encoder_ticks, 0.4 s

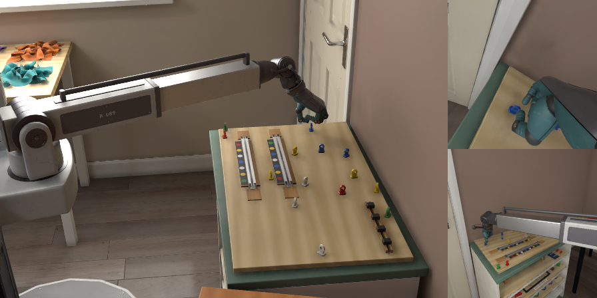R joints -11 89 313 -21 -63 42, 923 120 824, -6 4 -100, 90 -44 -7, 1, tips 18 33 104, 18 62 105, 6 36 87, -9 32 78, -18 32 70. Torso joints 543. Base. Camera 150 -1560 1793, 23 84 -50, 96 -29 -3
1927,3063,313,1809,1328,2528,1,18,33,104,18,62,105,6,36,87,-9,32,78,-18,32,70,543,0,0,2048

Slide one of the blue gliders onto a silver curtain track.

1930,3046,311,1824,1365,2485,0,18,38,104,20,55,103,6,36,87,-9,32,78,-18,33,70,543,0,0,2048
